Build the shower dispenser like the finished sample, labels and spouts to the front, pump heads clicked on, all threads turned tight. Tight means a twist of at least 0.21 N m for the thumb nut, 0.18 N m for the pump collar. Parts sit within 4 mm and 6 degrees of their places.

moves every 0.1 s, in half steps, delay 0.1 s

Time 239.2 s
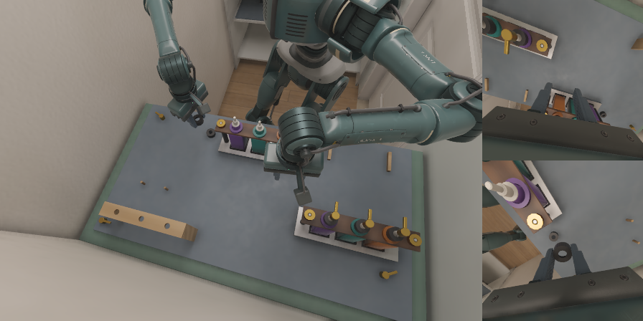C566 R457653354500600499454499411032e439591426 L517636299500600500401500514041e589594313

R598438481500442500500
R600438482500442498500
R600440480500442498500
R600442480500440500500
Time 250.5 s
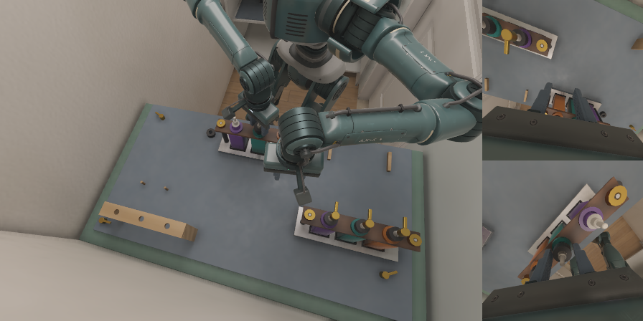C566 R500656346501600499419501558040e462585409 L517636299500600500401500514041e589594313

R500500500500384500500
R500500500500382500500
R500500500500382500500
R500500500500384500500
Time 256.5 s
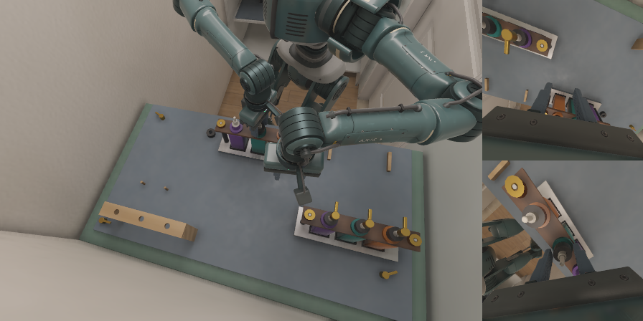C566 R500656346501600499460500408040e459594409 L517636299500600500401500514041e589594313

R500502500500384500500
R500500500500384500500
R500500500500384500500
R500500500500384500500
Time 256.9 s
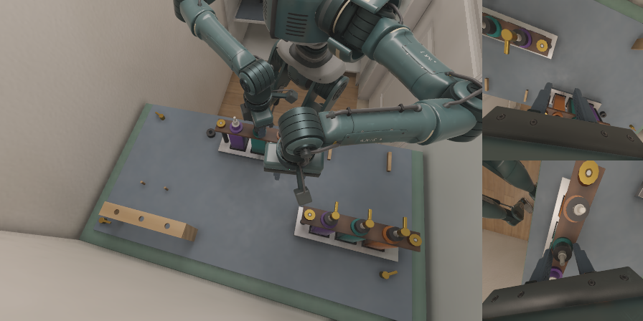C566 R500657346501600500546499411040e458597408 L517636299500600500401500514041e589594313

R500500500498382500500e500502498
R500500500500386500500
R500500500500410500500
R502500500500438500500
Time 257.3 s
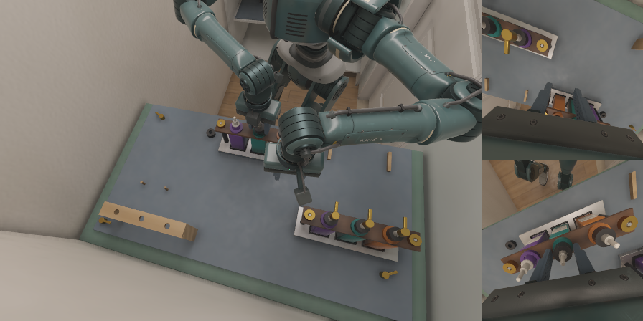C566 R500657346501600499596499472040e458598408 L517636299500600500401500514041e589594313

R500500500500470500500
R500500500500502500487
R500500500500552500500
R500500500500596500500
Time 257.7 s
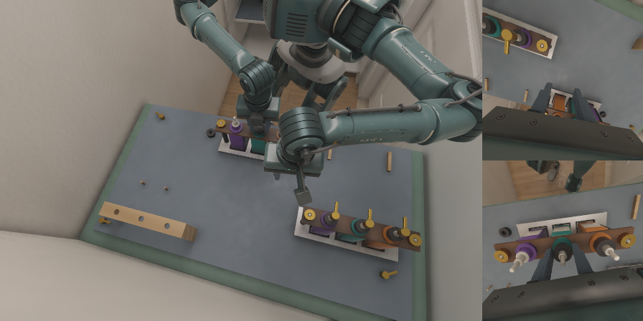C566 R500657346501600500595499469033e458598408 L517636299500600500401500514041e589594313

R500500500500614500500
R500500500500616500500
R500500500500616500493
R500500500500618500504
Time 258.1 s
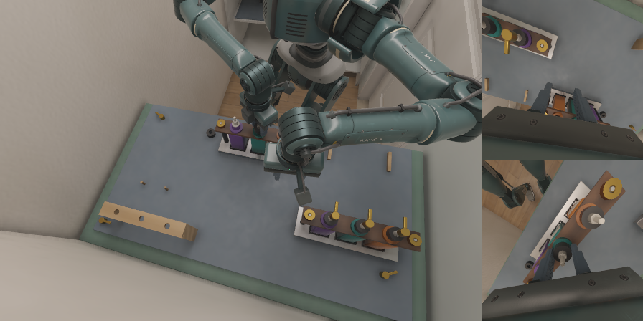C566 R500657346501600499538499407032e458596409 L517636299500600500401500514041e589594313

R500500500502620500500
R500500500502616500500
R500502502500616500500
R502502502500618500500
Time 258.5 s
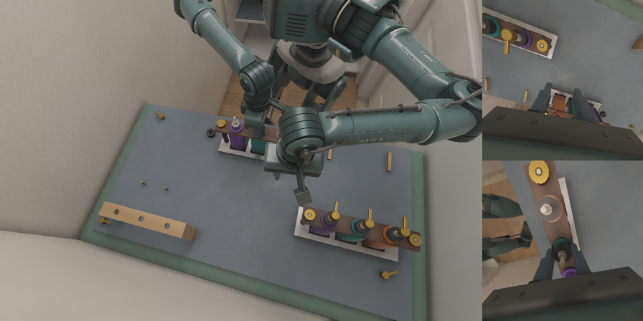C566 R500657346501600499450499413032e459593409 L517636299500600500401500514041e589594313

R500502500500616500500
R500500500502616498500
R500502500500618498500e508480501
R502502500500618498500
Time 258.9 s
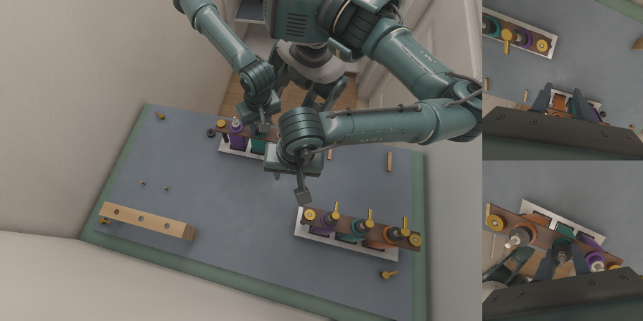C566 R500657346501600499401500484032e460590409 L517636299500600500401500514041e589594313

R502502500500618498500
R502502500500618498500
R502502500500616498500
R500502500500616498500
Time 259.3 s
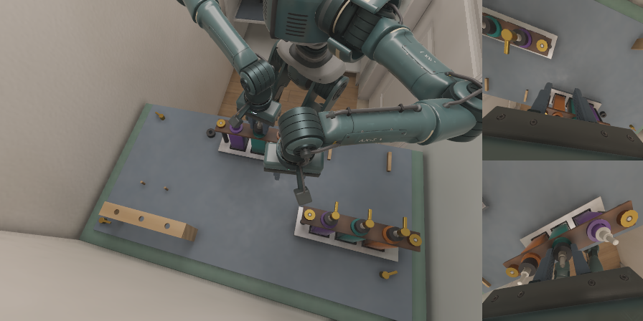C566 R500657346501600499426501567032e462585409 L517636299500600500401500514041e589594313

R500502500500616498500
R500502500500614500500
R500502500500592500500
R500502500500564500500
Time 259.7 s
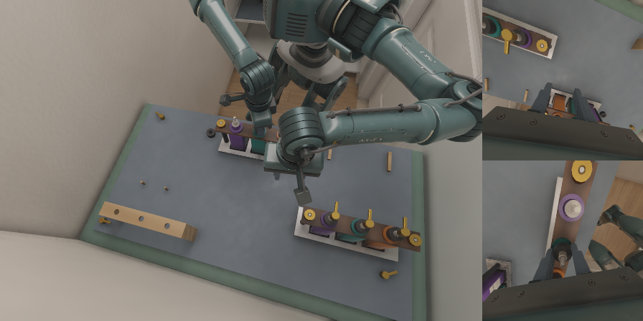C566 R500657346501600499497501600032e465581409 L517636299500600500401500514041e589594313

R500502500500534500500
hold
hold
R500502500500496500510
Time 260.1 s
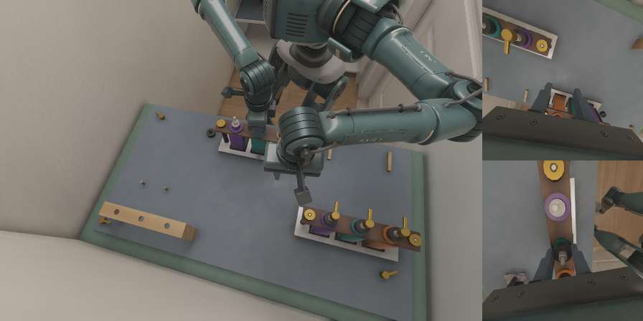C566 R500657346501600499512501599032e465581410 L517636299500600500401500514041e589594313

R500502500500486500508
R500500500500446500500
R500498500500404500500
R498500498500384500500
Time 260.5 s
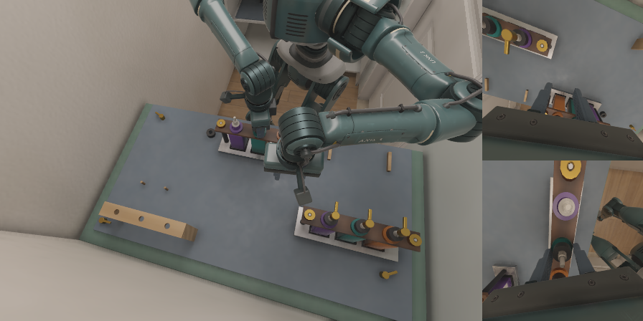C566 R500657346501600500473501596040e464583409 L517636299500600500401500514041e589594313

R498500498500382500500
R500500500500384500500
R500500500498384500500
R500500500498382500500
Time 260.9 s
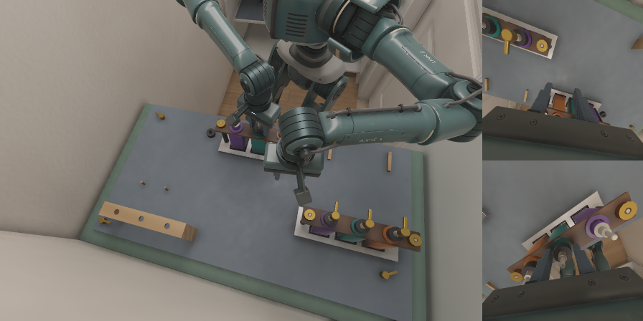C566 R500657346501600499408501539040e461588409 L517636299500600500401500514041e589594313

R500500500500384500500e494512500
R500500500500392500500
R500500500500400500500
R500500500500424500500
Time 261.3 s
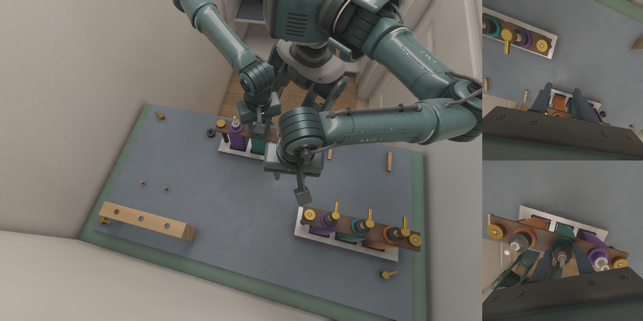C566 R500657346501600499409501459040e460591409 L517636299500600500401500514041e589594313

R500500500500452500500
R500500500500480500500
R500500500500506500484
R500500500500554500500
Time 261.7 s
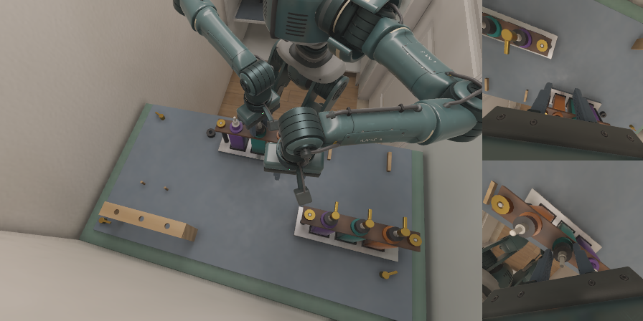C566 R500657346501600500418501442039e459592409 L517636299500600500401500514041e589594313

R500500500500596500500
R500500500500614500500
R500500500500616500500
R500500500500616500500
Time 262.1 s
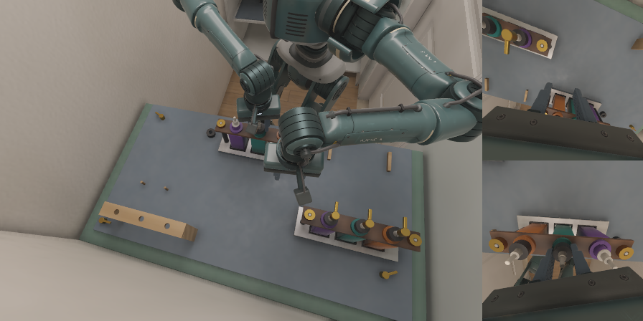C566 R500657346501600499402501519032e460589409 L517636299500600500401500514041e589594313

R500500500500614500500
R500500500500598500500
R500500500500574500500e512482501
R500500500500544500500
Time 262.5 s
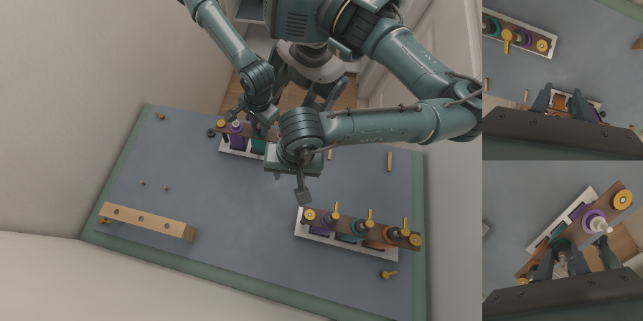C566 R500657346501600499438501579033e462585409 L517636299500600500401500514041e589594313

hold
hold
hold
R500500500500502500510
R500500500500502500509
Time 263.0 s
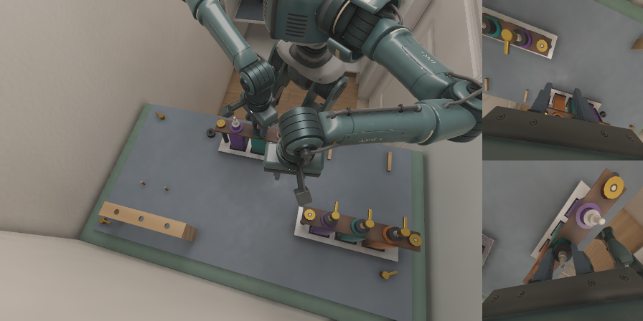C566 R500657346501600499444501583032e463584409 L517636299500600500401500514041e589594313

hold
hold
hold
hold
R500478500
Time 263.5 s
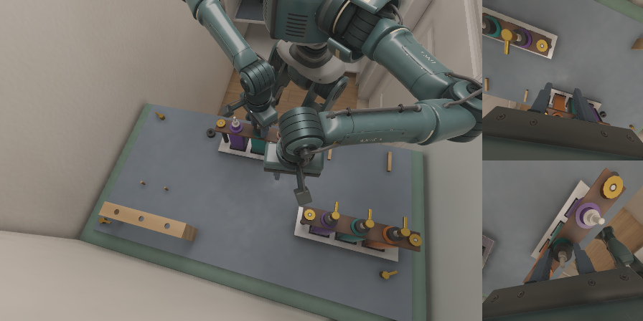C566 R500657346501600499445501583041e463584409 L517636299500600500401500514041e589594313

R500456500
R500440500
R494434504500504500506
R461446515502512500500
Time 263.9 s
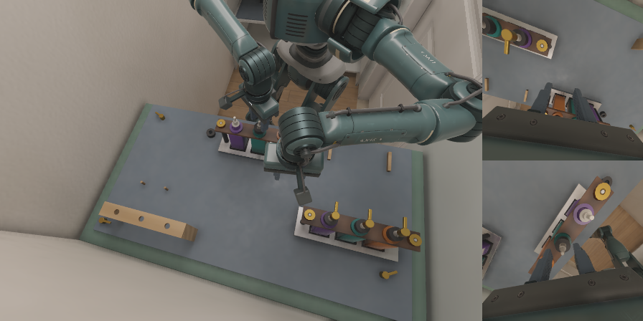C566 R499645346501600499446501584046e463579412 L517636299500600500401500514041e589594313

R426464528502520500500
R405482539500524500500
R394496544500526500500
R394512544500526500500
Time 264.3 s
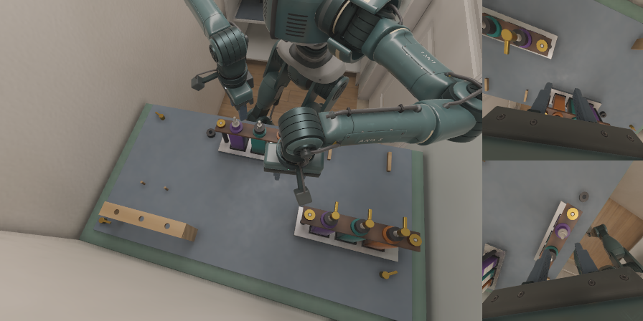C566 R480640354500600499461501592047e450575423 L517636299500600500401500514041e589594313

R396526542500526500500
R409548537500526500500
R421570532502526500500
R444590522502524500500
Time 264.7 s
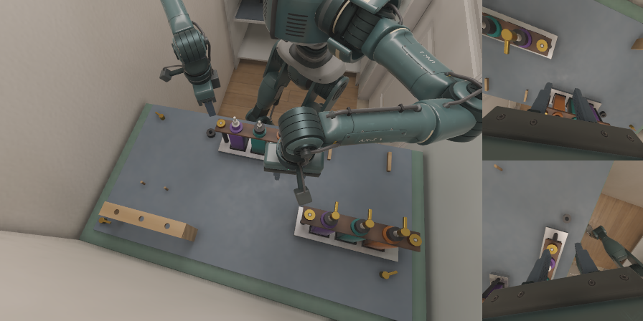C566 R459650362501600499480501598047e439578433 L517636299500600500401500514041e589594313

R465604513500522500500
R481608507500518500500
R494602502500514500500
R500582500500510500500
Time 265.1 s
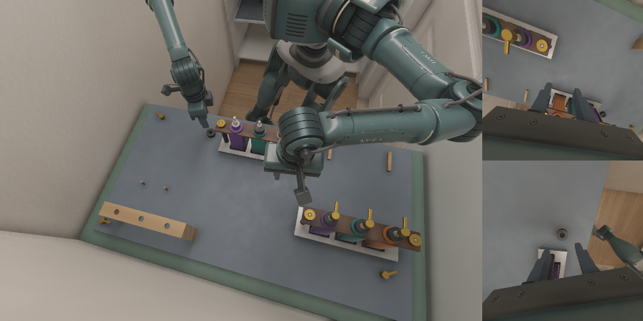C566 R454674364501600500494500600047e435590431 L517636299500600500401500514041e589594313

R500552500
R500524500
hold
R500500500
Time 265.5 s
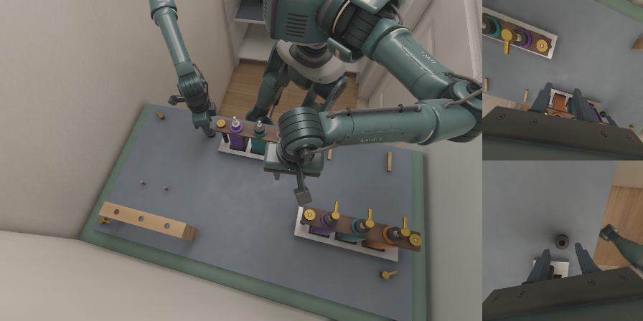C566 R455681364501600500496500600047e435593429 L517636299500600500401500514041e589594313

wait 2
R500514500
R500530498
R500542498e505516488
R498542500
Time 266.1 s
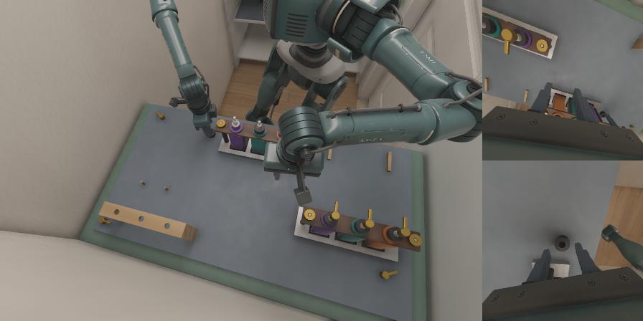C566 R455686364501600500496500600047e436596428 L517636299500600500401500514041e589594313

R500534500
R500524500
R500510500
R500502500
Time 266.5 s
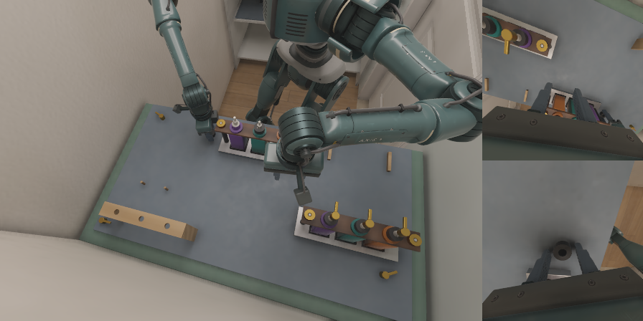C566 R454692364501600500496500600047e436599427 L517636299500600500401500514041e589594313

hold
R500500500500500500480
hold
hold
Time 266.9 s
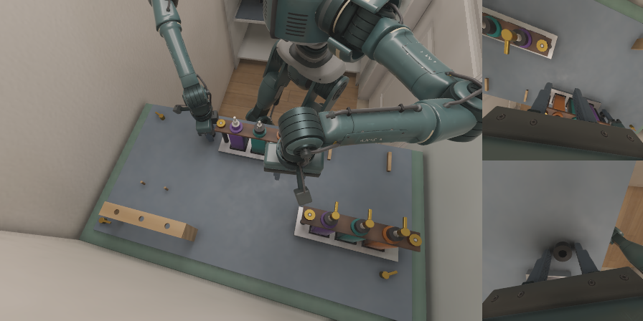C566 R454692364501600500496500600037e436599427 L517636299500600500401500514041e589594313

hold
hold
hold
R500500500500500500493
R500500500500500500504
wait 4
R500474500500496500500
R500446500500488500500
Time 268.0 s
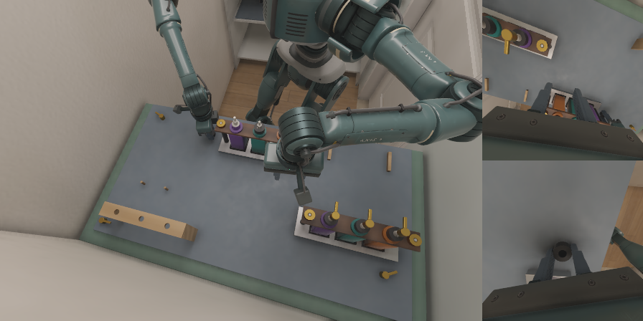C566 R455692364501600500496500600032e436598427 L517636299500600500401500514041e589594313

R500414500500474500500
R502392498500460500500
R510380495500450500500
R525384490500442500500
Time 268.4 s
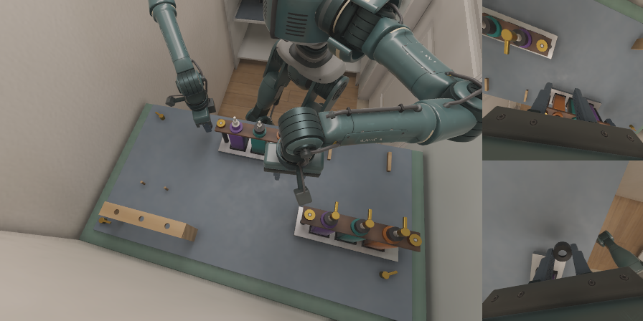C566 R455671363501600499472501596032e435587432 L517636299500600500401500514041e589594313

R540392481500436500500
R554402474500432500500
R569416467500430500500
R577430464500430500500
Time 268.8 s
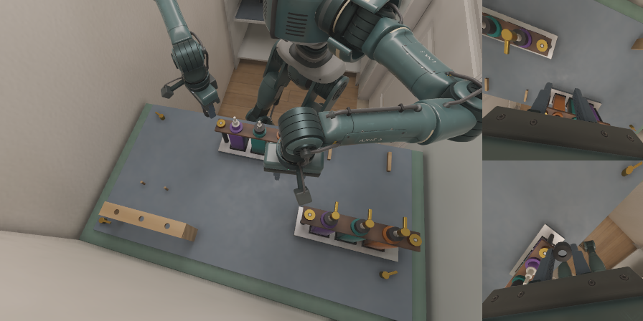C566 R465648359501600499430501571032e441580428 L517636299500600500401500514041e589594313

R579448462500432500500
R575468464500436500500
R548504478500454500500
R517532491500476500500
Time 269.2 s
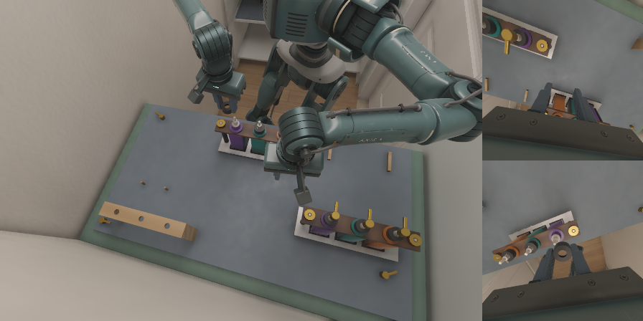C566 R481638351501600500404501529032e450579419 L517636299500600500401500514041e589594313

R500528500
hold
R500500500500500500500
hold
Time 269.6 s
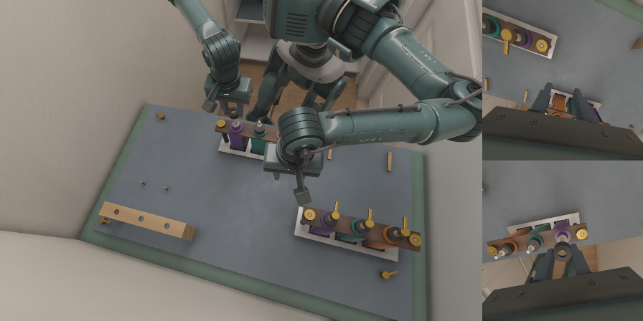C566 R482642351501600500403501523032e450581419 L517636299500600500401500514041e589594313

hold
hold
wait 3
R498512498
R498524498
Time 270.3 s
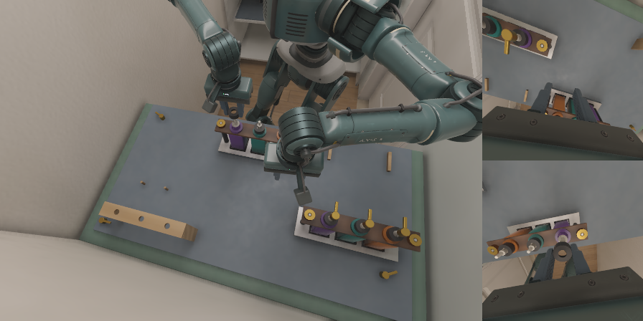C566 R482642351501600500403501523032e450582419 L517636299500600500401500514041e589594313

R498528498
R500526500
R500530500
R500536500
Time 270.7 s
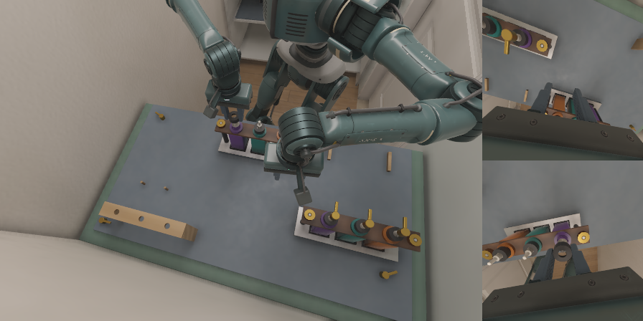C566 R482649351501600500403501523032e449585418 L517636299500600500401500514041e589594313

R500530500
R500520500e502502498
R500510500
hold
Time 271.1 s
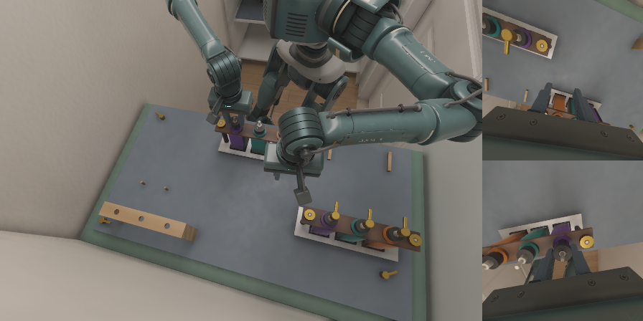C566 R482654350501600500403501523032e449586417 L517636299500600500401500514041e589594313

hold
R500504500
R500508500
R500506500500504500500
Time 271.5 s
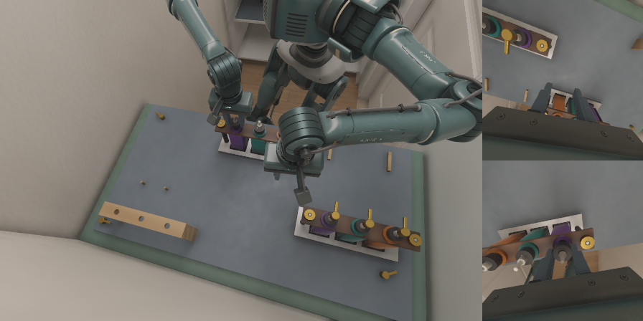C566 R482655350501600500403501523032e449587417 L517636299500600500401500514041e589594313

R500504500500514500500
R500504500500554500500
R500504500500596500500
R500504500500614500500
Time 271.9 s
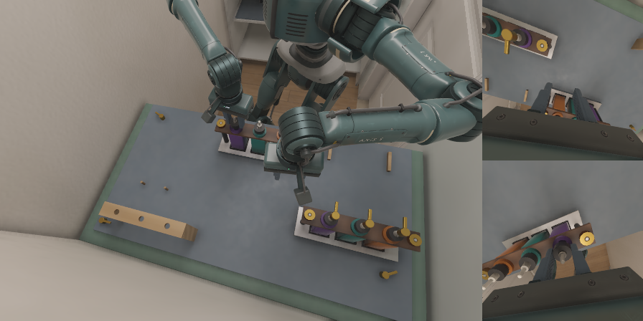C566 R482655350501600500419501558032e450585417 L517636299500600500401500514041e589594313

R500504500500616500500
R500504500500618500500
R500504500500614500500
R500504500500596500500
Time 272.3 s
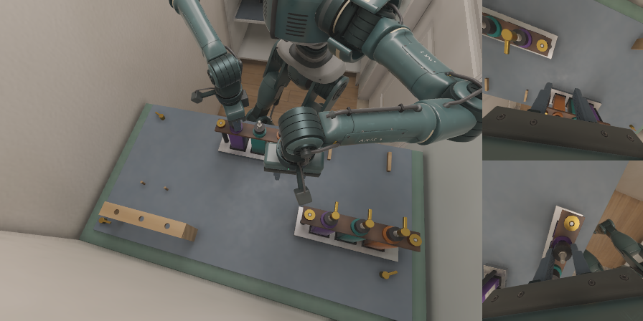C566 R482655350501600499493501600032e453580417 L517636299500600500401500514041e589594313

R500504500500570500500
R500504500502540500500
hold
hold
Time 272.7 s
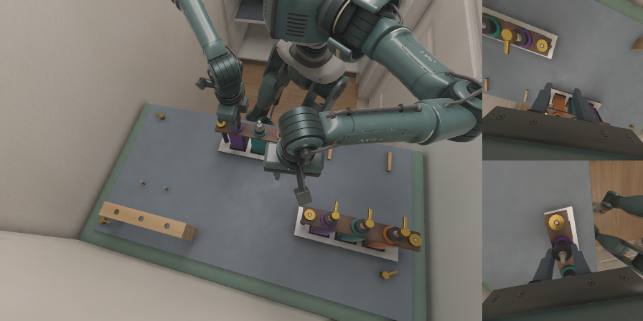C566 R482655350501600499526500597032e454579417 L517636299500600500401500514041e589594313

R500504500500498500510
R500504500500486500508
R500504500500446500500
R500504500500404500500
